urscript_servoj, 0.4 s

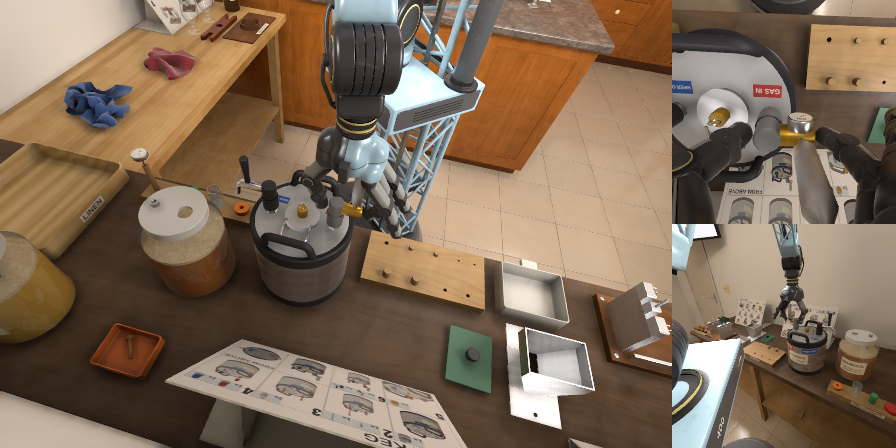R joints -21 23 35 116 -18 46 -69, 418 434 275, 0 1 -100, -72 69 1, 68, tips 0 -47 175, 30 110 169, 0 45 178, -30 103 173. Torso joints 559. Base. Camera 665 782 763, -34 -51 -79, -88 47 7
servoj([-0.3636, 0.4089, 0.6171, 2.0262, -0.3160, 0.7984, -1.2109])
rq_move(141)
set_thumb([0.000, -0.047, 0.175])
set_index([0.030, 0.110, 0.169])
set_middle([0.000, 0.045, 0.178])
set_ring([-0.030, 0.103, 0.173])
set_torso([0.559])
set_base([0.000, 0.000, 0.0000])

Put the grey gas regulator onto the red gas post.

servoj([-0.3366, 0.3604, 0.6449, 1.9977, -0.2719, 0.8672, -1.2472])
rq_move(108)
set_thumb([0.000, -0.056, 0.176])
set_index([0.030, 0.124, 0.158])
set_middle([0.000, 0.054, 0.178])
set_ring([-0.030, 0.124, 0.157])
set_base([0.000, 0.000, -0.0001])
